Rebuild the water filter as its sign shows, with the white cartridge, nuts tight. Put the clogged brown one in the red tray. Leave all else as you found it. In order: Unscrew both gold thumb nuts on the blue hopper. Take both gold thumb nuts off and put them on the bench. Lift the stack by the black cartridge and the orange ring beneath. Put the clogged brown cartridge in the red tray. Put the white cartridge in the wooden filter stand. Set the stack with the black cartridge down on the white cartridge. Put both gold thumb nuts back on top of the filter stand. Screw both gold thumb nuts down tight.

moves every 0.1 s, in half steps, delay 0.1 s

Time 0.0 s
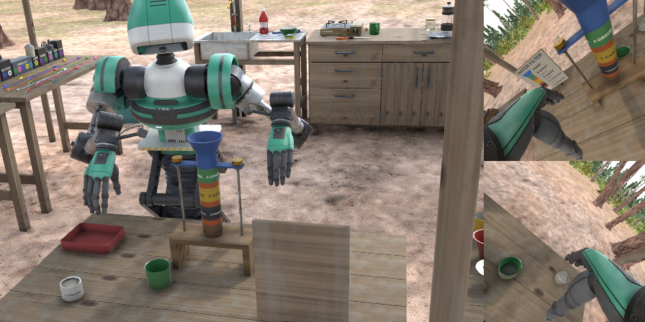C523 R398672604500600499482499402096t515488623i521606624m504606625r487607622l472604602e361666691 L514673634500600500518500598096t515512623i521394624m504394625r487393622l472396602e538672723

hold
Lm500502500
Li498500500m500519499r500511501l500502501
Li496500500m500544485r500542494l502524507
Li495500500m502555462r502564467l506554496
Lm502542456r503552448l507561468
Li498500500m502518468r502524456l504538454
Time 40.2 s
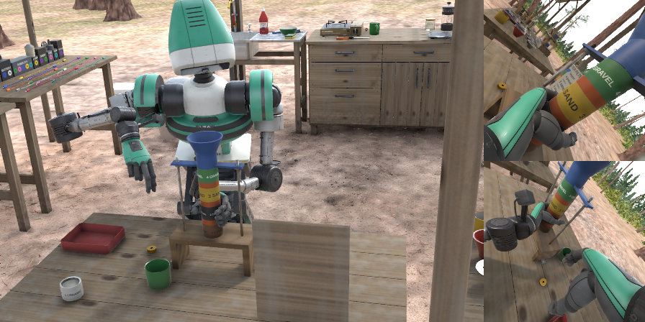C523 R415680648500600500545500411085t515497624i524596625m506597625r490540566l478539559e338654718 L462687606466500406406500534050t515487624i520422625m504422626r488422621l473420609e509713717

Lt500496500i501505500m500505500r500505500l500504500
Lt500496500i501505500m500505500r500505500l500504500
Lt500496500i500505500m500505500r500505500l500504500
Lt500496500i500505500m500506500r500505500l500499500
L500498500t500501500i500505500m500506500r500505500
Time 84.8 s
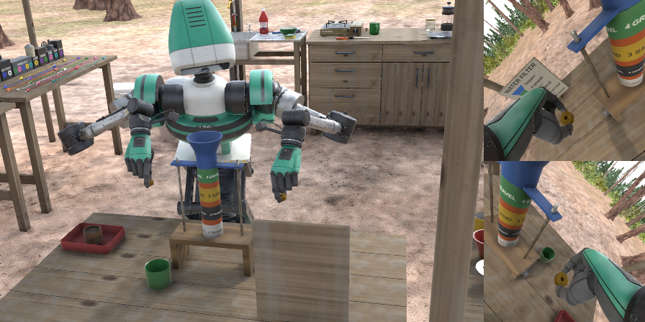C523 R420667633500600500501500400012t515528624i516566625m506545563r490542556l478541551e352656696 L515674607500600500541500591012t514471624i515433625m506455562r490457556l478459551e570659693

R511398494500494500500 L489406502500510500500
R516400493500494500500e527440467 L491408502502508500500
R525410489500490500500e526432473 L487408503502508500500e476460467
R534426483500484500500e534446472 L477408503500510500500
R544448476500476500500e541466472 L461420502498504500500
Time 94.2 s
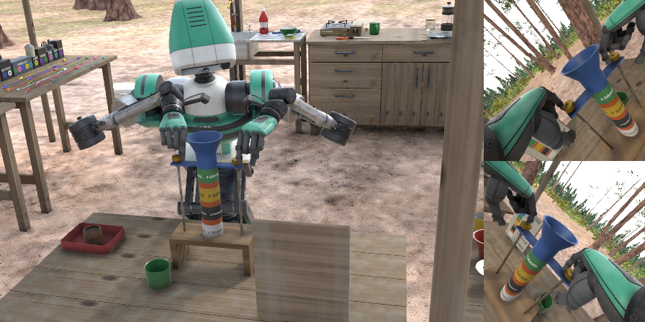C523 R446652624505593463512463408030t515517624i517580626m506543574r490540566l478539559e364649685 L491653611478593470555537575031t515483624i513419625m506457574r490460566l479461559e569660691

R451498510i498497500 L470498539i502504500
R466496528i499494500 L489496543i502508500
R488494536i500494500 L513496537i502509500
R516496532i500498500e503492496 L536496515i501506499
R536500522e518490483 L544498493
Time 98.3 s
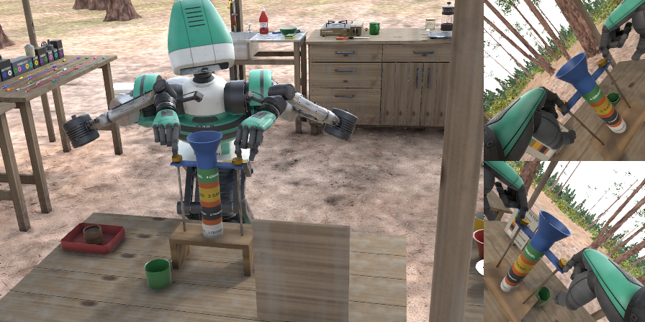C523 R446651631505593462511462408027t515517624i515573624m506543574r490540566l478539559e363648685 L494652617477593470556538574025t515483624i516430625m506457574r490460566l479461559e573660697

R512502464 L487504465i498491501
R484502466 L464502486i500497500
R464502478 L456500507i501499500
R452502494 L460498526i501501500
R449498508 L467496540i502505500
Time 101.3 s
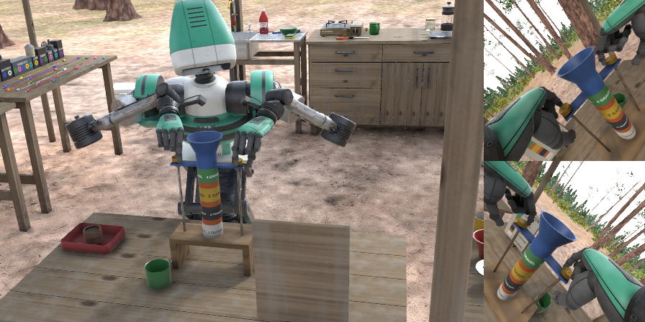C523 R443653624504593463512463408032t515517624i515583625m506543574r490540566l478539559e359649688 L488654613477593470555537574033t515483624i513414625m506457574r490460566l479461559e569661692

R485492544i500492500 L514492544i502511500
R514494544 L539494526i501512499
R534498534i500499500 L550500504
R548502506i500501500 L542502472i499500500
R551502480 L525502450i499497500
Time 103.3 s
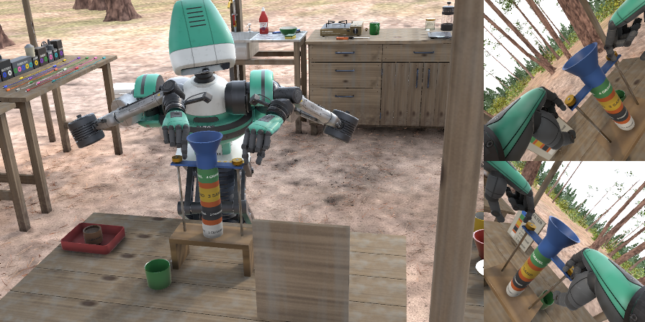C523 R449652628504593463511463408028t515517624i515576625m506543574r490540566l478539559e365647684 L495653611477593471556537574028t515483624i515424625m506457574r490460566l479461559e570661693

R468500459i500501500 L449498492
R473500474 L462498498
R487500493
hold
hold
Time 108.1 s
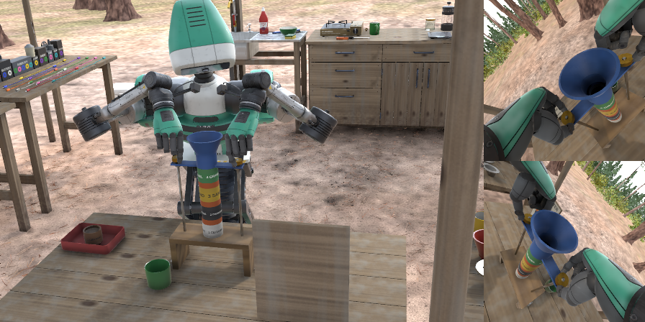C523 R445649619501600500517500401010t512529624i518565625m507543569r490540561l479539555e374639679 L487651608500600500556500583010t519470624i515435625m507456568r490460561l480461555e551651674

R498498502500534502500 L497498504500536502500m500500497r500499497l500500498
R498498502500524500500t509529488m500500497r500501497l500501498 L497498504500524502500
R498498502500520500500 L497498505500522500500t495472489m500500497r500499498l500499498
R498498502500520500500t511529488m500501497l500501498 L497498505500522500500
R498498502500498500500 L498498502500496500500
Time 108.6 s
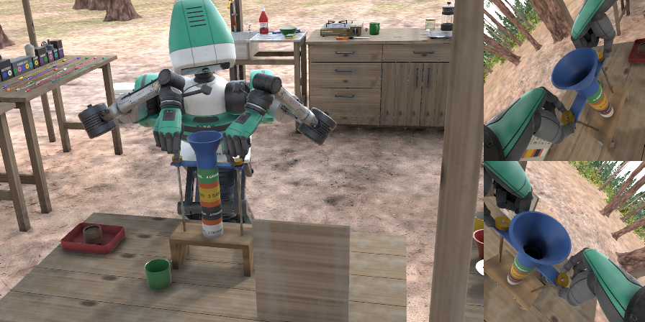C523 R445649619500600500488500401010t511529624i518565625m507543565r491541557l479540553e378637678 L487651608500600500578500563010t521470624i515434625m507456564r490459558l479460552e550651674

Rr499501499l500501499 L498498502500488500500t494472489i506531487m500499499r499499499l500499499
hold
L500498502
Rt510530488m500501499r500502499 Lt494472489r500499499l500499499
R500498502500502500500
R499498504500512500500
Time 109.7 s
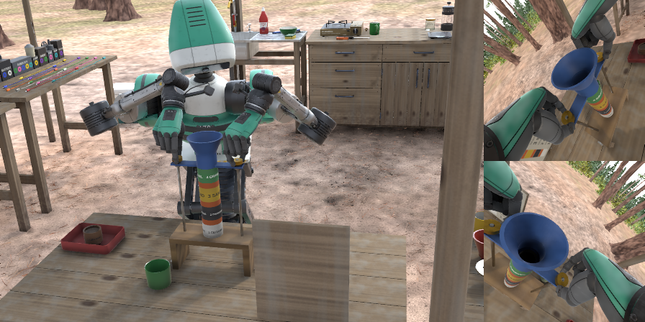C523 R445649619500600499480499402011t514529624i518565625m507545562r490543556l478542551e378635678 L487651608500600500575500566011t520470624i515435625m507455563r490457556l478458550e550651674

R499496504502502500500t504510498i500490498
R499494504t499500500i501500500
R497494505500500500500t500499500i502501500
R499494504500494500500t500498500i501501500 Lt491472488
R500496502500482500500t500497500i500501500
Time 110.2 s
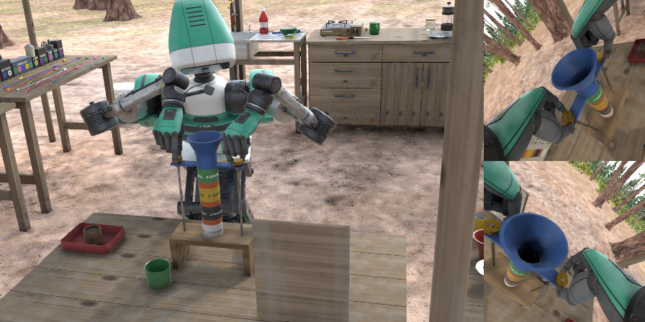C523 R445649620500600500480500402014t514528624i518568626m507545562r490543556l478542551e378635678 L487651608500600500575500566011t519470624i515435625m507455563r490457556l478458550e550651674

R500498502500456500500t500494500i500503500m500500501r500499501l500500501
R500502502500434500500t501493500i499506499m500499505r500498504l501498503
R500502502500424500500t501495500i497506499m500499506l500499504e460520516
R500502500498426498500i497503499m500500506r500498506l501497504
R500500500498454498500i498499500m500500506r500500504l501499505 Lt491472488
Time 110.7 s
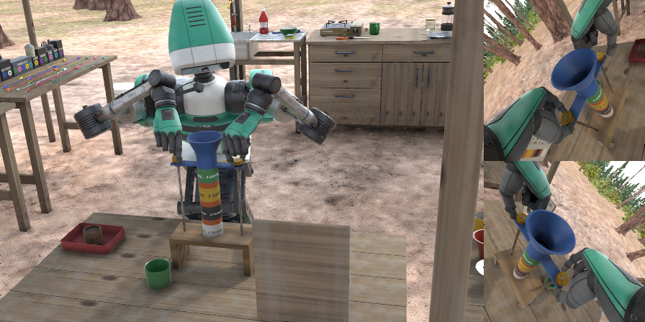C523 R445649620499600500531500405024t514520624i516575625m507544567r490541559l478540554e370640681 L487651608500600500575500566011t518470624i515434625m507455563r490457556l478458550e550651674

R500500500500484498500m500499505r500500504
Rm500499504r500500503l500501503
R500498500500500500500l500500502
Rr500500502
Rt501502500i500497500m500500501r500500501
Rt501504500i500495500
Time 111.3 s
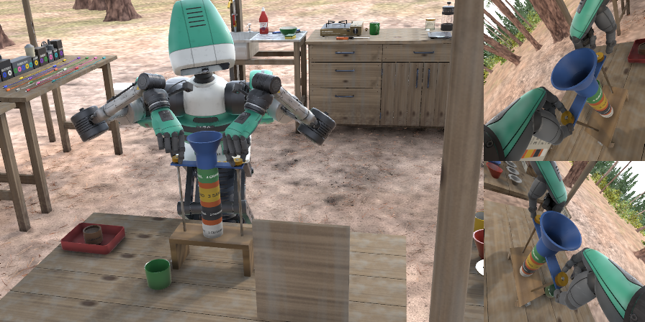C523 R445649620500600500544500410023t515520624i515573625m507543574r490541566l479539559e370641681 L487651608500600500575500566011t516471624i515434625m507455563r490457556l478458550e550651674

Ri500495500
Rt500504500i500495500
Rt500503501i500500499
R500500502t500503500i500501499
Rt500504500i500501500
Rt500505500i500501501
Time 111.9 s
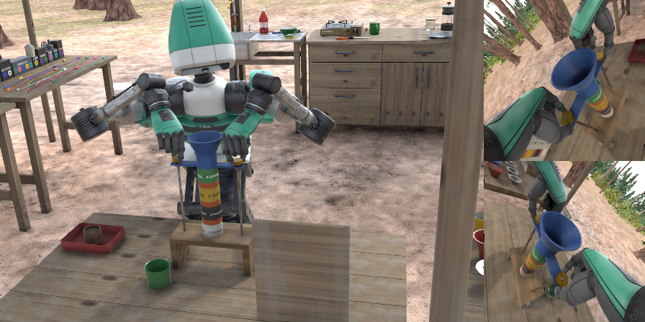C523 R445649620500600500544500410016t515526624i515571625m507543574r490541566l479539559e370641681 L487651608500600500575500566011t516471624i515434625m507455563r490457556l478458550e550651674

Ri500501500
Rt499500500i500498500 Lt492472488
Rt500511497i501487497m500500499r500500499l500500499
Rt502522492i503476493m500500497r500500497l501500497
R500500500500504500500t503530488i504470489
R500500500500524500500m500500497r500500497l501501497
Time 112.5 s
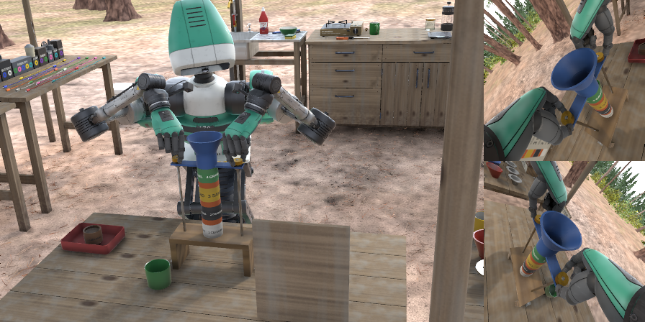C523 R445649620500600500543500410011t515530624i515569625m507544572r490541563l479539557e370641681 L487651608500600500575500566011t515471624i515434625m507455563r490457556l478458550e550651674

R500498500500548500500t504529488i505471489m500500497r500500497l501501497
R500498500500558500500m500500497
R500498500500558502500t504522492i504478493m500500497r500500497l500500498
R500498500500558502500t504514496i502487497m500500497l500500498
R500498500500556500500t507516495i503485496m500500497r500501497l500500498e533476488
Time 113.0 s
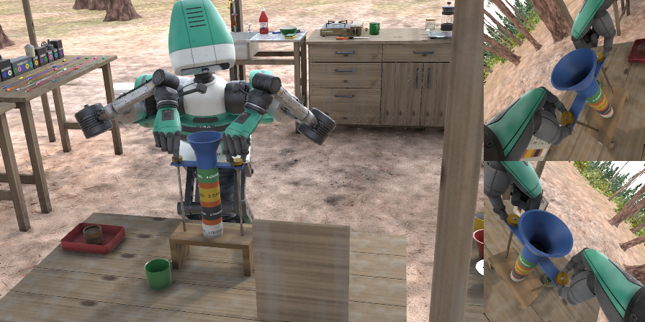C523 R445649620500600500495500400010t511531624i516567625m507544567r490541559l479540553e376637679 L487651608499600500575500566011t515471624i515434625m507455563r490457556l478458550e550651674

R500498500500536500500t508519494i502482495m500500497l500501498
Rt510522492i502479493m500500497
Rt511525491i502477492m500501498r499501498
Rt512528489i503474490m500501498l500501499
Rt512529488i503473490r499501499 L500498500500500500500
Rt513529488r500501499
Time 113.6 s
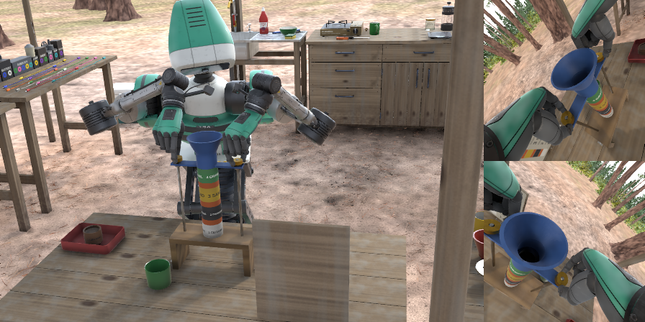C523 R445649620500600499480500402010t510531623i517567625m507545563r490542556l478541551e378635678 L487651608499600500575500566011t515471624i515434625m507455563r490457556l478458550e550651674

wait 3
Rt510521493i503481494 Lt495480493i504524491
Rt503506499i501494499 Lt498494498i501507498
R500496502t500499500i500501500 L500496502t500501500i500499500
R500494502t500499500 L500494502t500501500i500499500
R500494502t501498500i500502500 L500492502t499502500i500499500
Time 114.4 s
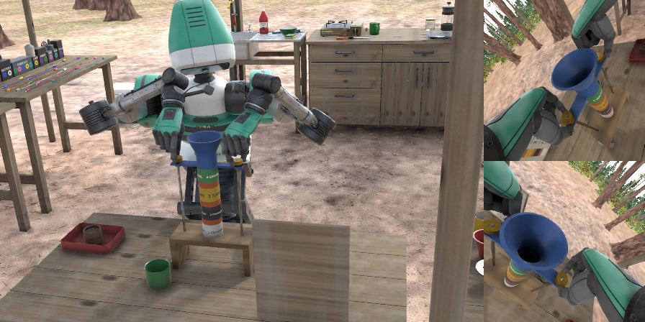C523 R445649620500600500480500402013t509529624i515569625m507545563r490543556l478541551e378634678 L487650608500600500575500567014t515473624i515432625m507455563r490457556l478458550e550651674

R500490502t501498500i500502500 L500490502t499502500i500498500
R500478500t502492500i500506500m500499502r500499502l500499501e502478502 L500480502t499506500i500494500m500501502r500501502l500501501
R499466504t503486500i500512500m500499506r500499504l500499503e496462507 L503468505t500511500i500488500m500501506r500503503l500501503
R492458527500496500500t504483500i500516500m500498507r500498507l501498507e482450517 L518458520500492500500t500515500i500485500r500502506l501502506
R485458552500494500500t503483500i500517500m500499507e466446528 L537458538500484500500t501517500i501484500m500500506r500500504l500500504
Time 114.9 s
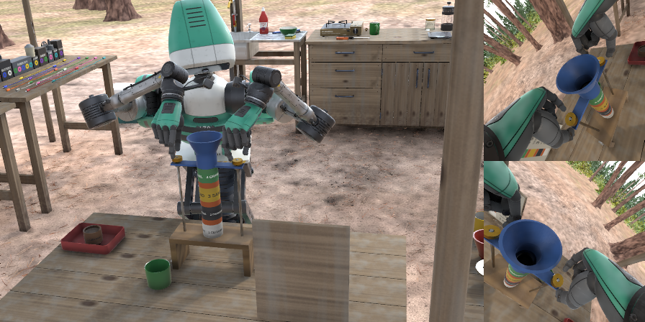C523 R444642622500600500480500402031t513516624i515581625m507543568r490541560l478540554e377627680 L488644609499600500573500568030t514484624i515421626m507457568r490460559l478460553e550648673

R479468571500492500500i500510500m499500506r500500503l500500503e454456534 L550466553500480500500i500490500m499500506r500500503l500500502
R477480581500490500500t501493500i500503500r500500502l500500502e450470535 L559480559500478500500i500495500r500500502l500500502
R477486583502490500500i500499500r500500502l500500502e451474539 L561488560500476498500r500500502
R477486581502490500500e450474543 L561486560500476498500r500500502
R475488581502490500500r500500502e454478544 L561488560502476500500r500500502l500500502
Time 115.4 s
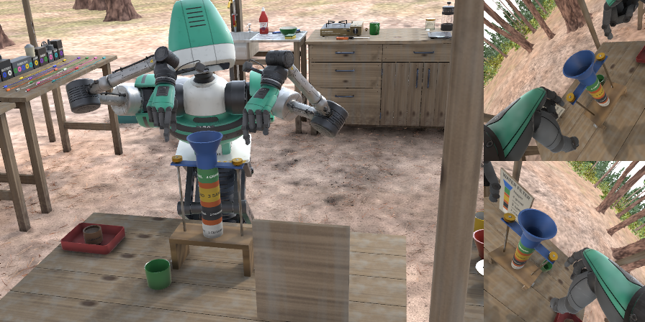C523 R438636642500600499488499401048t515504624i515590625m506543574r490541564l478539559e363618690 L504638624500600499558501582047t515496624i515411626m506457574r490459564l478460557e564648684

R476486577502490500500e461484539 L558488557502478500500r500500502
R481488561502492502500 L544490544502482498500
R489494543 L530494531502488498500r500501501l501501501
R494498519502498500500 L516498513
hold
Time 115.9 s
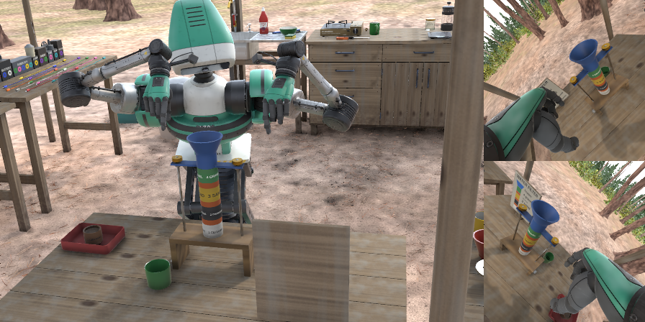C523 R434634657500600500494500400048t515504624i515590625m506543574r490541566l479539559e357616697 L515636635500600500545500589047t515496624i515411626m506457574r490460566l479461559e572647693

L500500498500500500500
hold
L500498502
hold
hold
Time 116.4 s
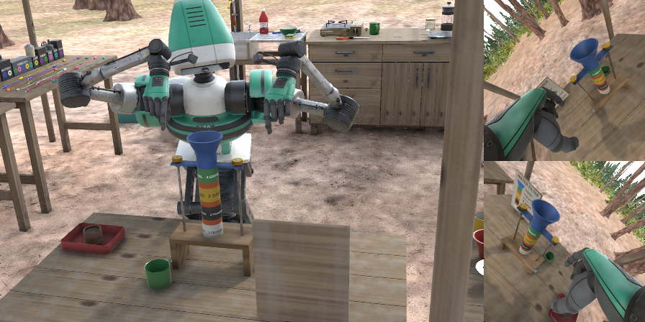C523 R434634657500600500494500400048t515504624i515590625m506543574r490541566l479539559e357616697 L515636635500600500545500589047t515496624i515411626m506457574r490460566l479461559e572647693

hold
hold
hold
hold
hold
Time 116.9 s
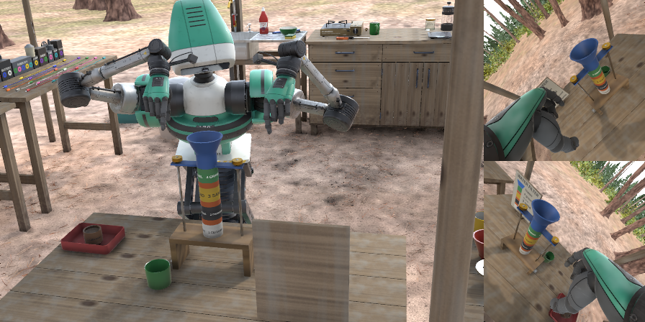C523 R434634657500600500494500400048t515504624i515590625m506543574r490541566l479539559e357616697 L515636634500600500545500589047t515496624i515411626m506457574r490460566l479461559e572647693

hold
hold
hold
hold
hold
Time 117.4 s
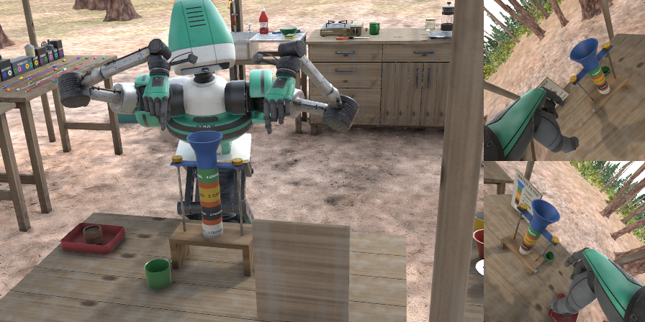C523 R434634657500600500494500400048t515504624i515590625m506543574r490541566l479539559e357616697 L515636634500600500545500589047t515496624i515411626m506457574r490460566l479461559e572647693

done
